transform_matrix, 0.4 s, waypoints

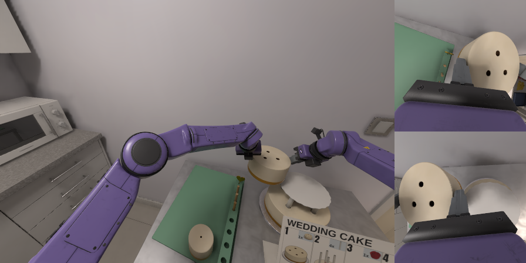R 722 -226 292, 46 31 -83, 27 -94 -20, 0. L 693 -42 294, 53 -15 -83, 3 -98 20, 0. Base. Camera 141 27 720, 82 27 -50, 31 -95 0
right matrix: 0.842 0.273 0.465 0.722 0.135 -0.942 0.308 -0.226 0.522 -0.197 -0.830 0.292; gripper: 0.000
left matrix: 0.845 0.034 0.534 0.693 0.137 -0.978 -0.154 -0.042 0.517 0.204 -0.831 0.294; gripper: 0.000
base: 0.000 0.000 0.000

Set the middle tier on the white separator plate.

right matrix: 0.833 0.306 0.462 0.737 0.150 -0.927 0.343 -0.252 0.533 -0.216 -0.818 0.309
left matrix: 0.837 0.037 0.545 0.703 0.150 -0.975 -0.163 -0.083 0.526 0.219 -0.822 0.310
